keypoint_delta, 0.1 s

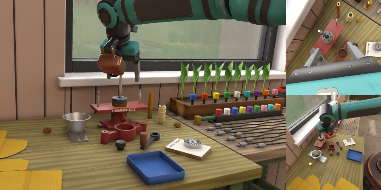R -53 179 1013, 12 90 42, 96 0 -26, 85. Camera 372, 2 23 97, 100 -7 0

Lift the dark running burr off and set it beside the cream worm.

R484459544513499508508499491
